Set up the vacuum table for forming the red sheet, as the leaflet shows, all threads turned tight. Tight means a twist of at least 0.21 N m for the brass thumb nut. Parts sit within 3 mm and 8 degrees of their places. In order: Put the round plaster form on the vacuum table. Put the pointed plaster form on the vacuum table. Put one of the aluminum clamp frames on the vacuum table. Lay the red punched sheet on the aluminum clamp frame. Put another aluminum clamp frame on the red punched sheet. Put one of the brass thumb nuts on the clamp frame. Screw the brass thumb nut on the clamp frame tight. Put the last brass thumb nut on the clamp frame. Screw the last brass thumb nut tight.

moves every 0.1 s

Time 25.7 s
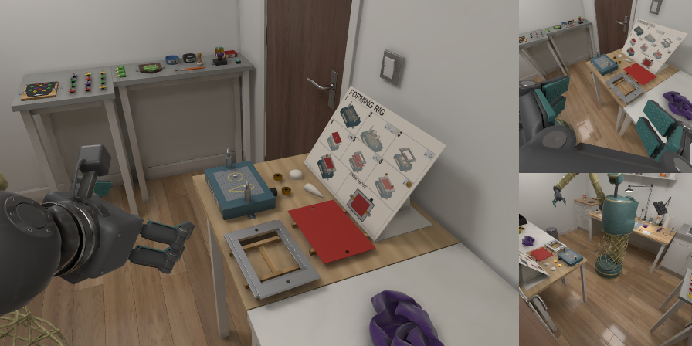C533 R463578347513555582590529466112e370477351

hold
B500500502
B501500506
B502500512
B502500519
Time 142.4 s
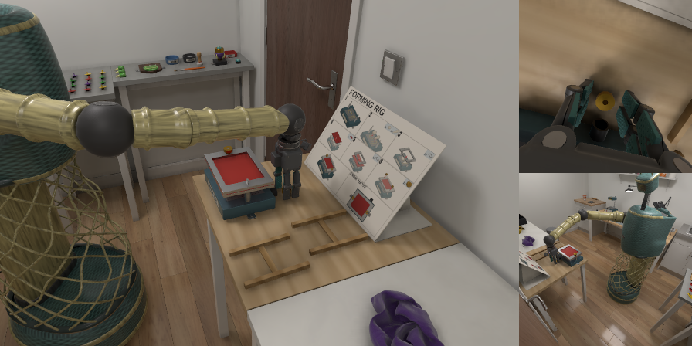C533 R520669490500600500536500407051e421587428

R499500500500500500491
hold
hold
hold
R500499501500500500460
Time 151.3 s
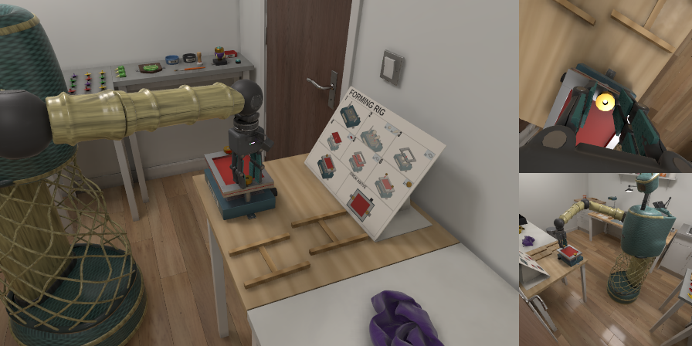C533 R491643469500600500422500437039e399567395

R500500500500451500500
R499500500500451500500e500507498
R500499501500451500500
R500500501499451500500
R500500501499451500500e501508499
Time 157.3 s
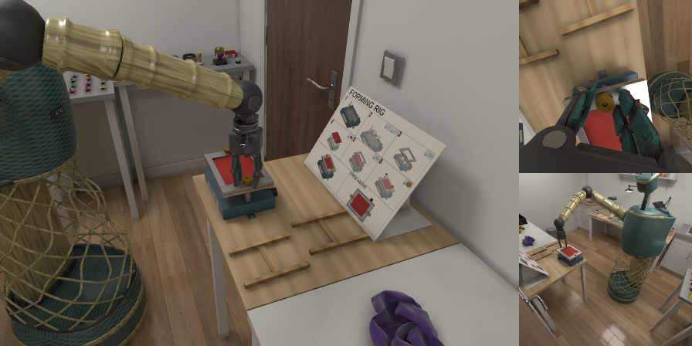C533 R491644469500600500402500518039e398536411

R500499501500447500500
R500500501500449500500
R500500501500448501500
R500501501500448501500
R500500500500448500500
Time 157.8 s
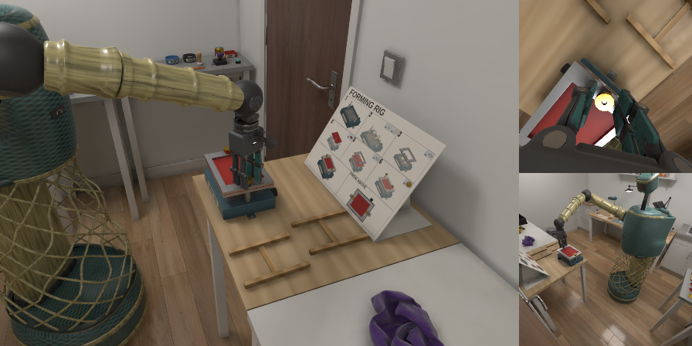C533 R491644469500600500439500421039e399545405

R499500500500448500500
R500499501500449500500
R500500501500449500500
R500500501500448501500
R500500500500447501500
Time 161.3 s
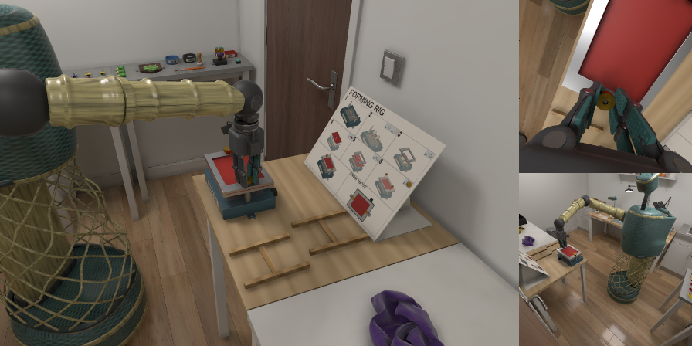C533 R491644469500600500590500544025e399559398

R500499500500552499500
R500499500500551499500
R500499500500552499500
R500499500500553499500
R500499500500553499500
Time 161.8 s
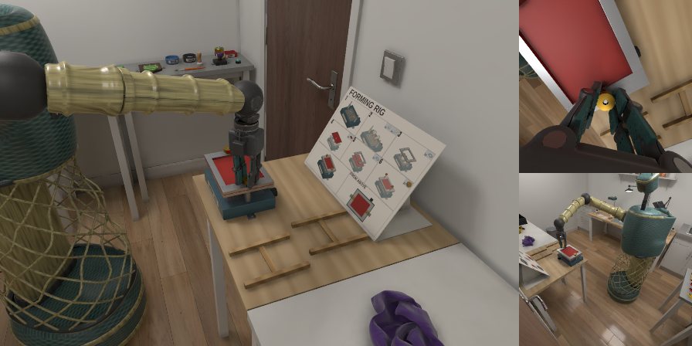C533 R491644469500600500586500449025e399553400

R500499500499551499500
R500499499499551499500
R500499499499553499500
R500499499499552499500
R500499499499552499500
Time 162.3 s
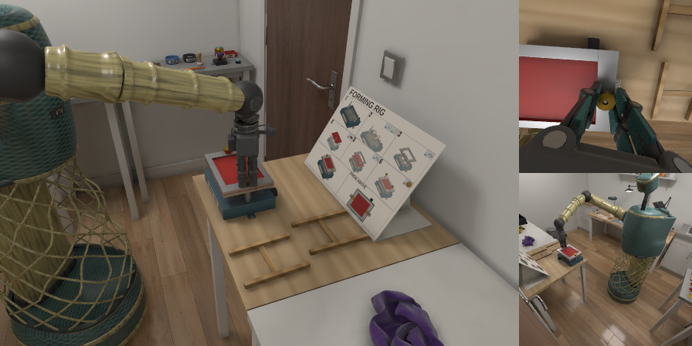C533 R491644469500600501505501400025e399546404

R500499499499553499500
R500499499499552499500
R500499499499552499500
R500499499499553500500
R500499499499554500500
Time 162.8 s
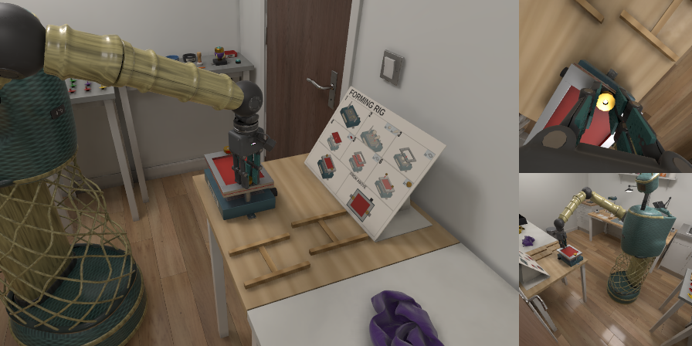C533 R491644469500600501418500443025e399537411

R500499499499554499500
R500499499499555499500
R500499498499555499500
R500499498499553499514
R500498498499525500500
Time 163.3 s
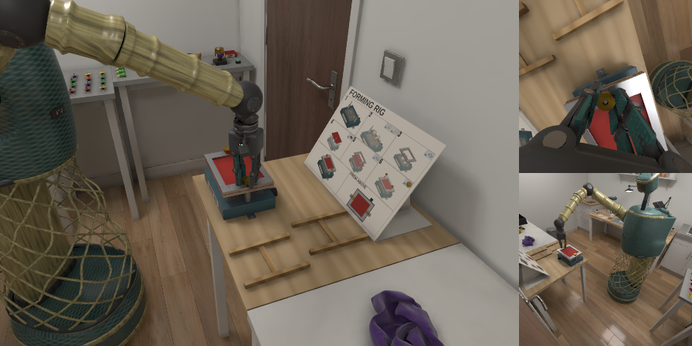C533 R491645470500600501409500541025e399527420

R500498498499481500500
R500500500499454500500
R500501500500447500500
R499501501500445501500
R499500501500445500500
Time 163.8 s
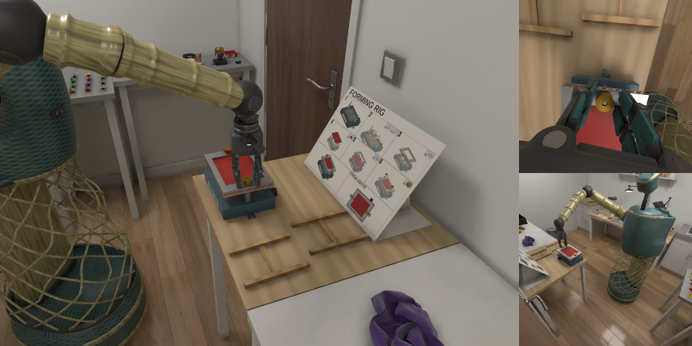C533 R491644469500600500404500470039e399534413

R500500501500446500500
R500500500500447501500
R500500500500448501500
R500500501500448500500
R500500501500448500500
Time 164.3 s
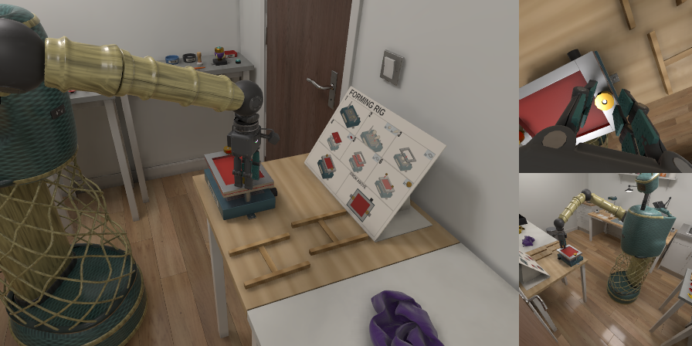C533 R491644469500600500475500403039e399544405

R500500501500448500500
R500500501500448501500
R500500501500448501500
R500500500500448500500
R500500500500449500500
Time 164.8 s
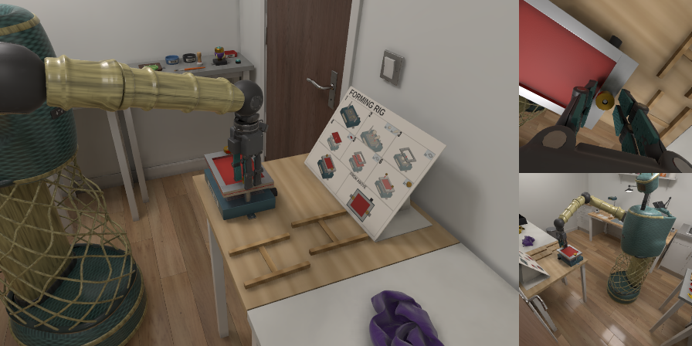C533 R491644469500600500560500420039e399551401

R499500500500448501500
R500500501500448501500
R500500501500448500500e501515494
R500500501500448500500
R500500500500448500500e501514495
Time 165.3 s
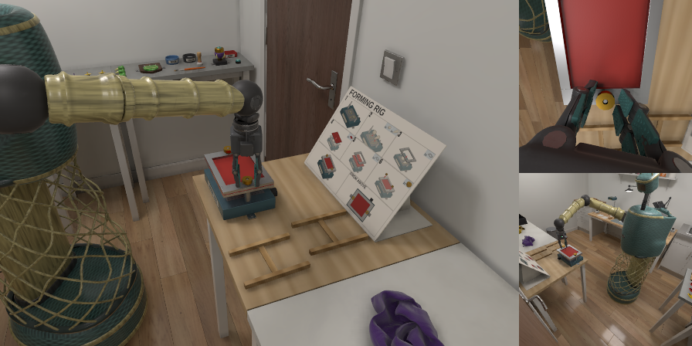C533 R491644469500600500599500516039e399558398

R500500501500448501500
R500500501500448501500
R499500501500450500500
R499500500500450500500
R500499500499450500500
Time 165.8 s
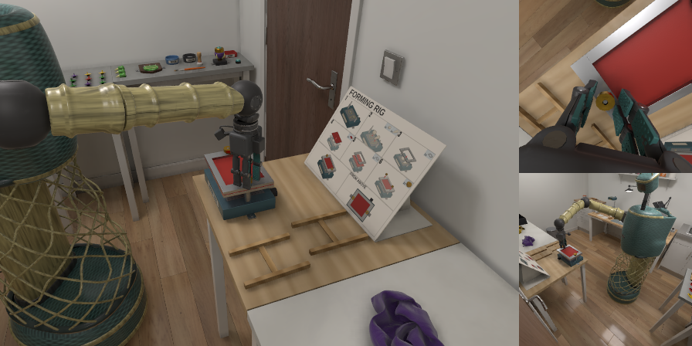C533 R491644469500600500542500591039e399564396

R500500500499450500500
R500500501500451501500e500514496
R500500500500451501500e501518496
R500500500500457500500
R500500501500475500500
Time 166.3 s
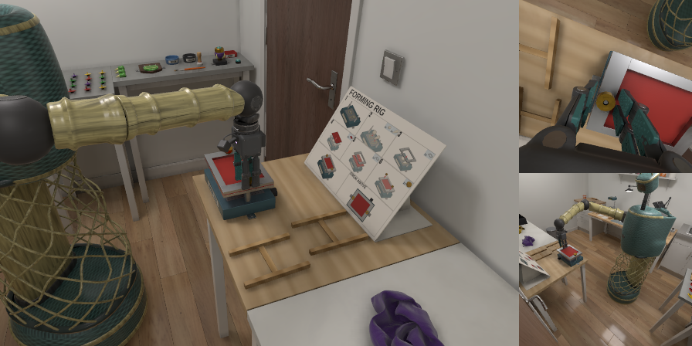C533 R491644469500600500453500588039e399570394

hold
hold
hold
R500500500500521500476
R500500501500542500500e500482505
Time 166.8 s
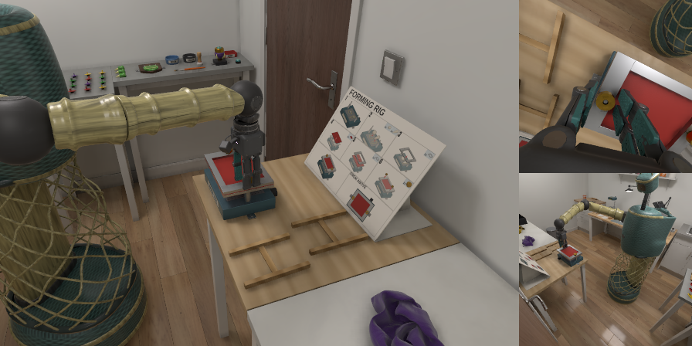C533 R491644469500600500451500587039e399569394

R500499501500551499500e500470509
R500498500500552499500
R500498500500552500500
R500498500500552500500
R500498500500552499500
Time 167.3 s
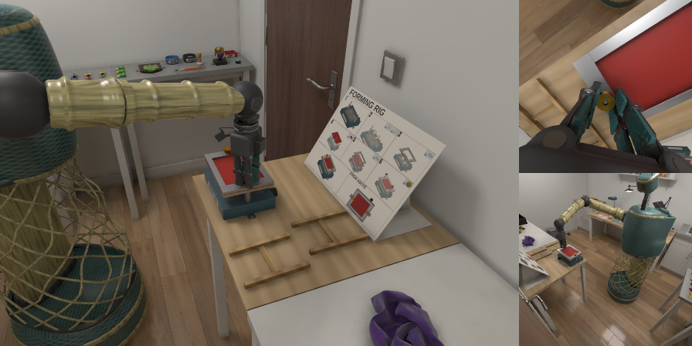C533 R491645469500600500553500585025e399559398

R500498500500551499500
R500498500500552499500
R500498500500552499500
R500498500500553499500
R500498500500552499500e499484507
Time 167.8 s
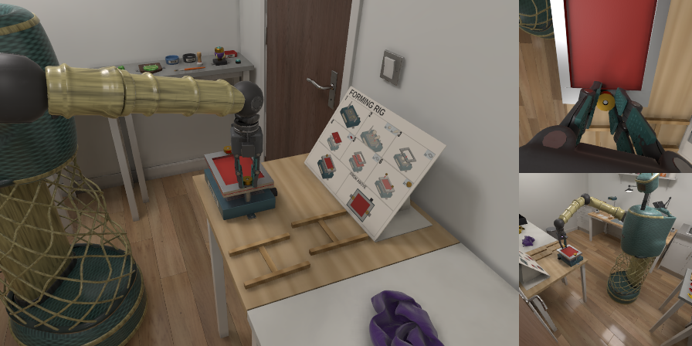C533 R491645469500600500600500502025e399554400

R500498500499552499500
R500498500499552499500
R500498499500552499500
R500498499500552499500
R500498499499552499500
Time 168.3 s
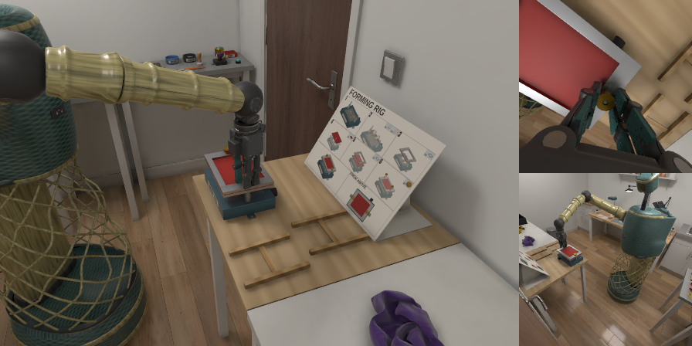C533 R491645469500600501564501423025e399546404

R500498499499552499500
R500498499499552499500
R500498499499552499500
R500498499499552499500
R500498499499554499500
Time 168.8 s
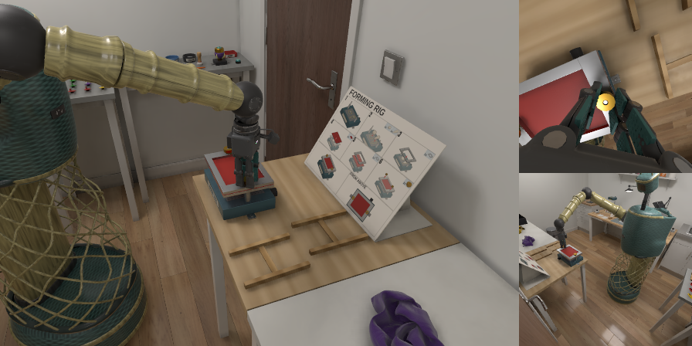C533 R491645469500600501461501408025e399537410

R500498499499553500500
R500498498499554500500e500478521
R500498498499554499500
R500498498499555499500
R500498498499554500500
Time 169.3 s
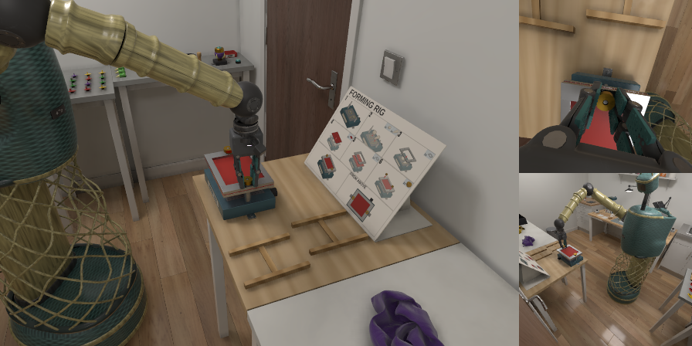C533 R491645470500600501403501476025e399527421

R500498498499555500500
R500498498499550500514
R500498498499513500500
R500498499499469500500
R499501499499449501500
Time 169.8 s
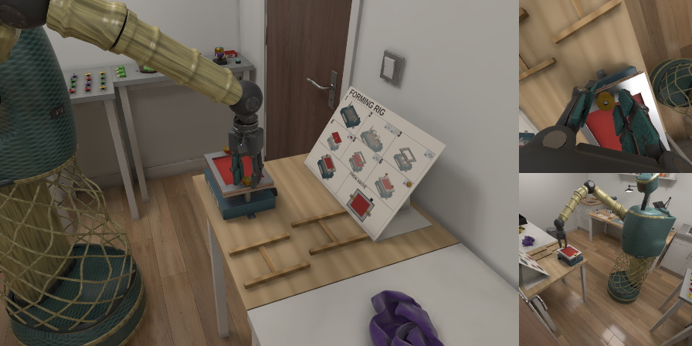C533 R491644469501600500403500525039e399523425

R500501500499446501500e500517479
R500500501500445500500
R499500502500446500500
R500501500500446501500
R501500500500445501500
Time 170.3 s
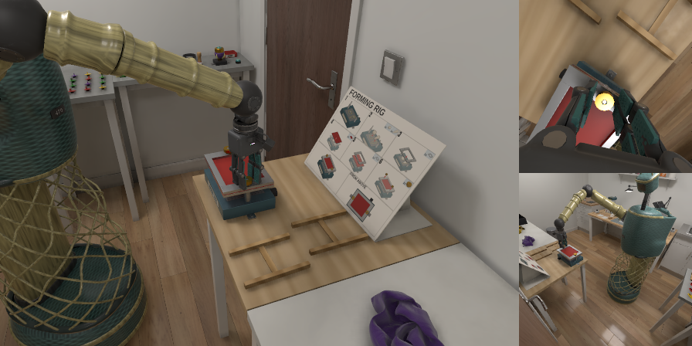C533 R491644469501600500422500437039e399534413

R500500501500447500500
R499500501500447500500
R499500501500449501500
R500500501500448501500
R500500501500448501500
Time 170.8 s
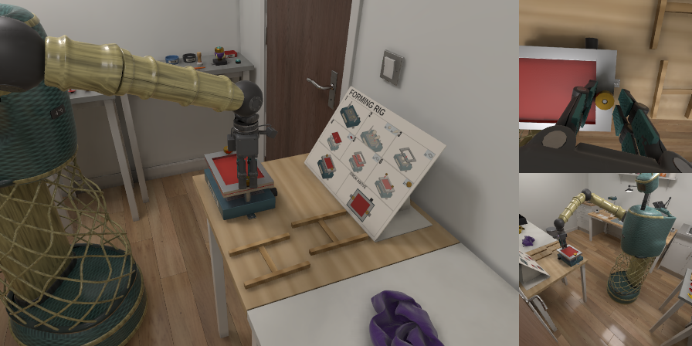C533 R491644469500600500512500401039e399543406

R500500500500448500500
R500500500500449500500
R500500501500449501500
R500500501500448501500
R500500501500448501500
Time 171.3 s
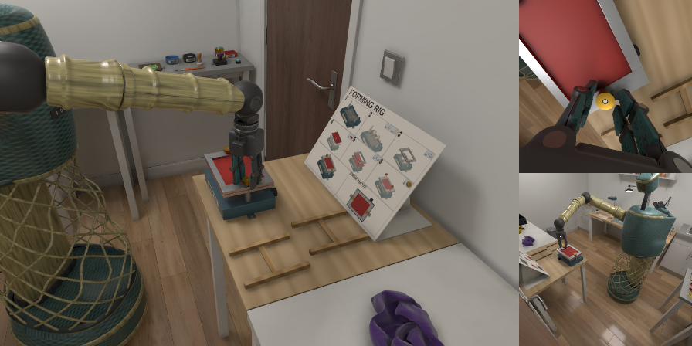C533 R491644469500600500594500465039e399551401

R499500500500448500500
R500500501500448500500
R500500501500449501500
R500500501500449501500e501514495
R500500500500448500500
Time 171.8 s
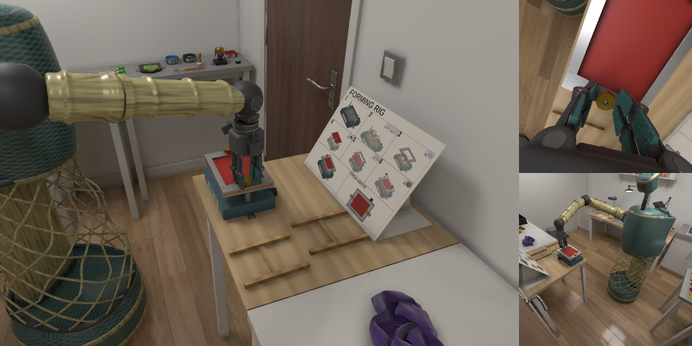C533 R491644469500600500580500559039e399558398

R499501500500448500500
R500499501500448500500
R500499501500449501500
R500500501499450501500e500513496
R500500501500450500500e501530492
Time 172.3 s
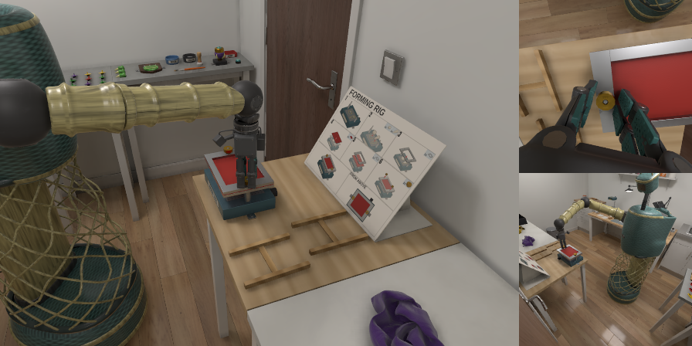C533 R491644469500600500496500600039e399564396

R500500500500451500500e500532491
R500501499500466500500
R500500501500485500500
hold
hold
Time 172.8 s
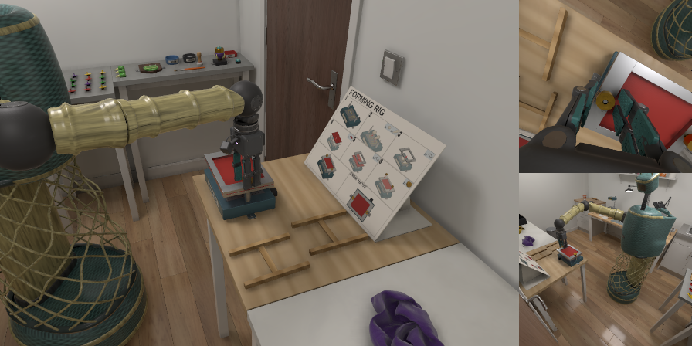C533 R491645469500600500447500585039e399572394

R500500500500522500476
R500500500500542500500
R500499501500549500500
R500499500500550500500e500496501
R500499500500549499500
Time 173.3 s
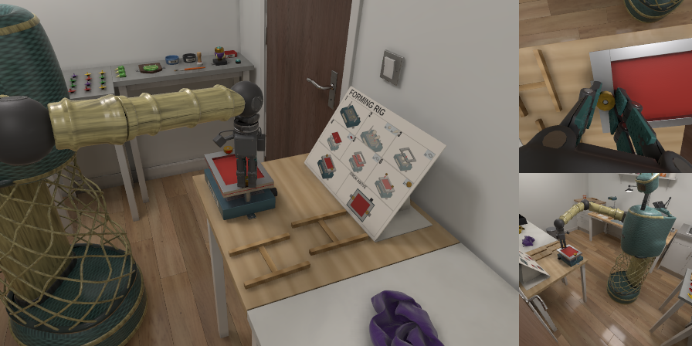C533 R491645469500600500515500599025e399570394

R500499500500549499500
R500499500500549500500
R500499501500549500500e500496501
R500499501500550500500
R500499500500550499500
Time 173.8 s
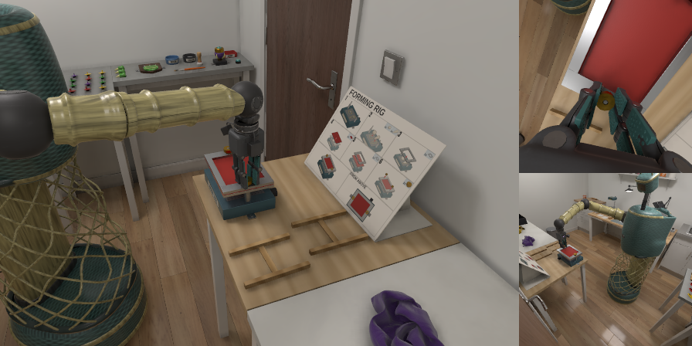C533 R491645469500600500588500547025e399567395

R500499500500549499500
R500499500500549499500
R500499500500549499500
R500499500500549499500
R500499500500549499500e500494502
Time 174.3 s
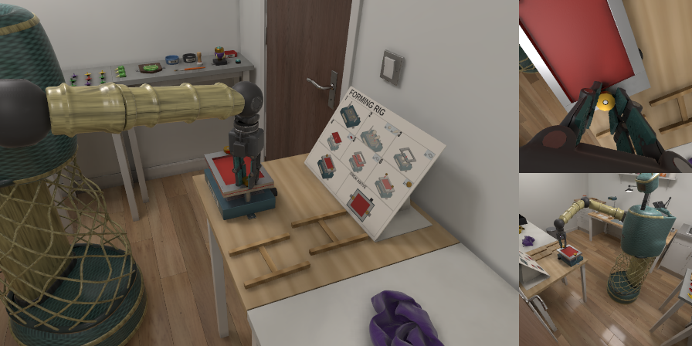C533 R491645469500600500590500456025e399562396

R500499500500549499500
R500499500500550499500
R500499500499545499500
R500499500499528499500
hold
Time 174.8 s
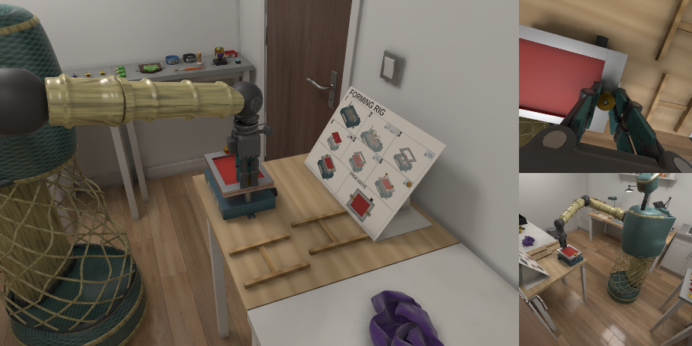C533 R491645469500600500530500405025e399559398

hold
hold
R500499500500511500500
R500499500500523500500
R500499500500527500500
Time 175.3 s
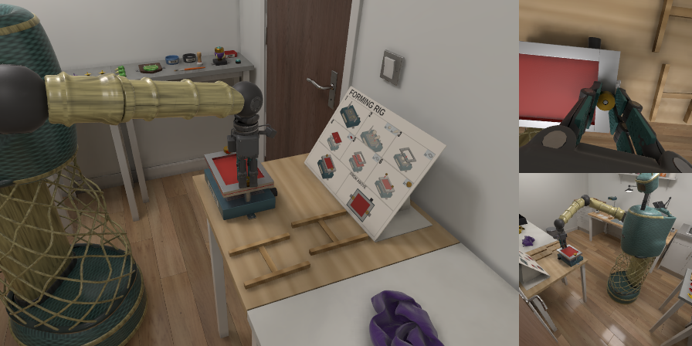C533 R491645469500600500517500401024e399557398

R500499500500526499500e500497501
R500499500500526499500
R500499500500527500500
R500499500500527500500
R500499500500526500500
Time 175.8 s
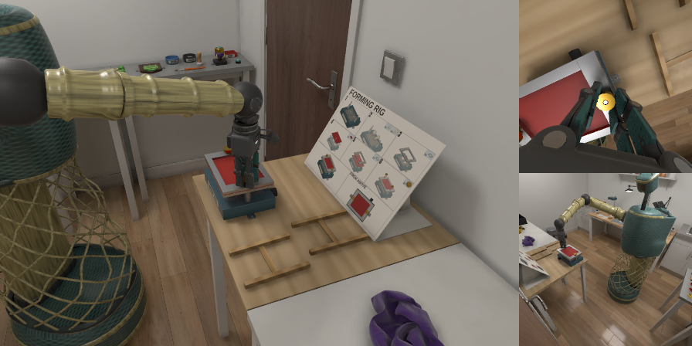C533 R491645469500600500462500408024e399555399

R500499500500526500500
R500499500500526499500
R500499500499527499500
R500499500500526500500
R500499500500516500500
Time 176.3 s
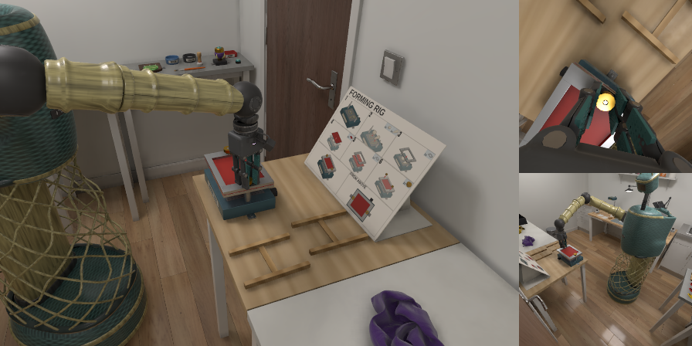C533 R491645469501600500423501436025e399551401

hold
R500500500500498500500
hold
hold
hold
hold
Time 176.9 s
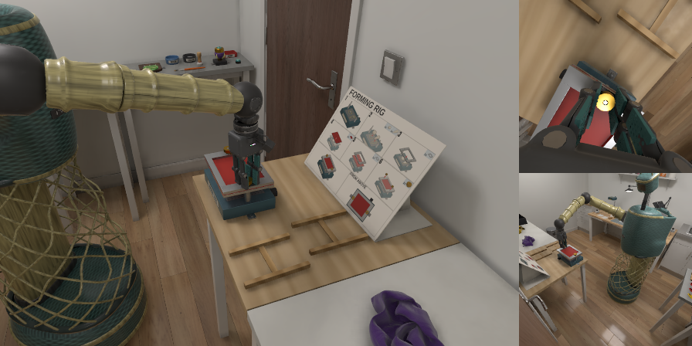C533 R491645469500600500422501438025e399551401

R500500500500499500519
hold
hold
hold
hold
hold
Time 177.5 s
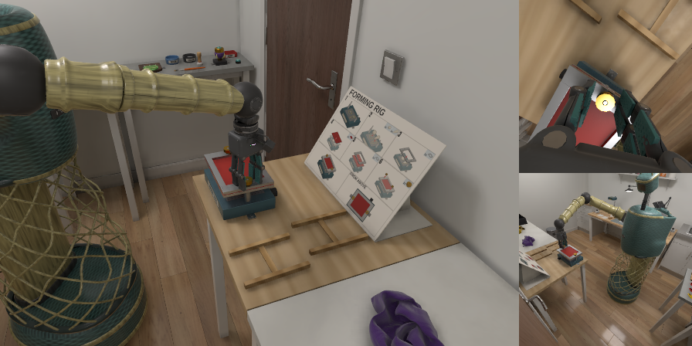C533 R491645469500600500422501437044e399551401

R499491501
R499481501500498499500
R497476502501492495500
R493477504502485491503
R492480504503480487500
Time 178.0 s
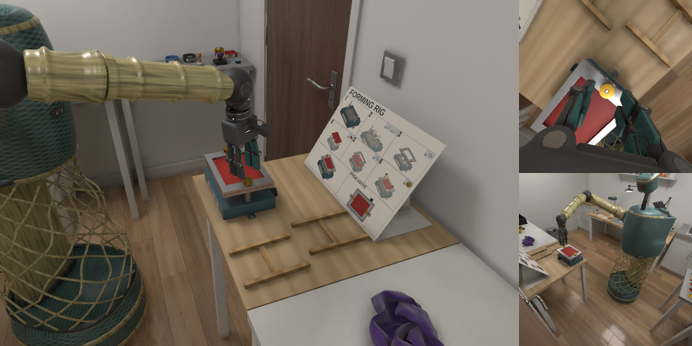C533 R489635470510599503434509425047e394547397

R492484504502478485509
R492486504501477484500
R491487505500477484508
R491488505499477483500
R492488504497478482509
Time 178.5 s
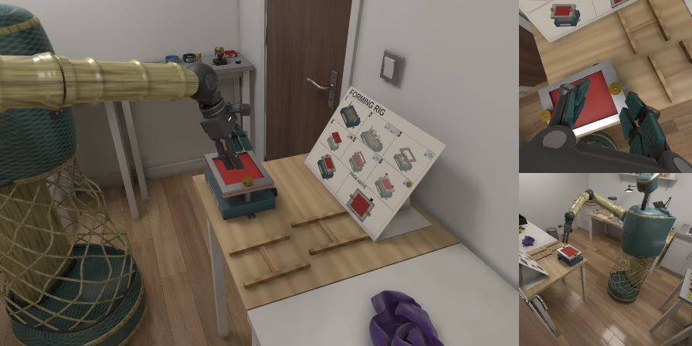C533 R484628473538592514478523405065e381546384

R492489504496478482500e478505479
R491489505495479482507e479507480
R490490505494480481500
R489489505493481481500
R487488506492483481500
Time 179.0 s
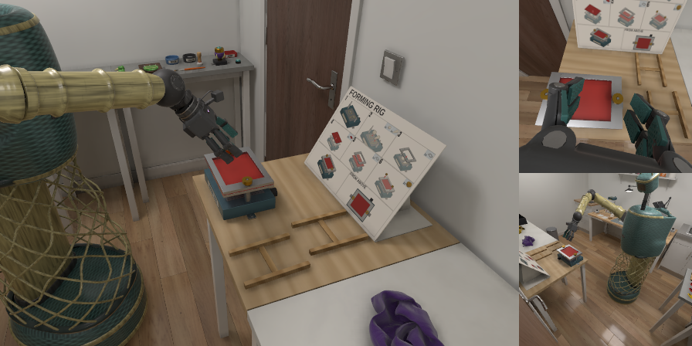C533 R479621475561575523522511403078e370548374

R486489506492485483500
R487495505494490488500
R489500503496494493503
R494502502
hold
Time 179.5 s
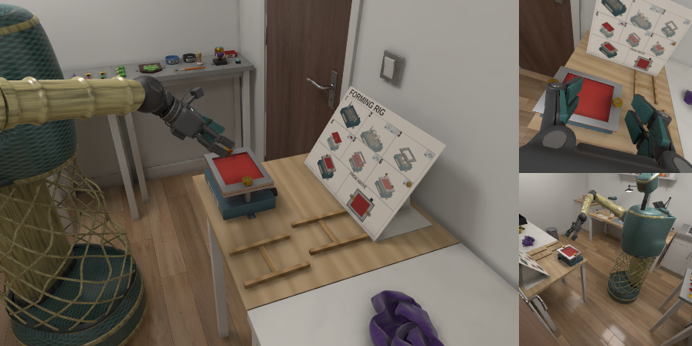C533 R473620477570567526536498407081e364550369

hold
hold
hold
hold
hold
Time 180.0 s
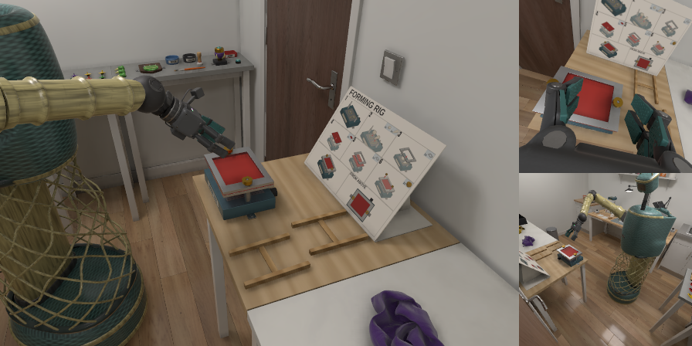C533 R473620477570567526536499407081e364550369

hold
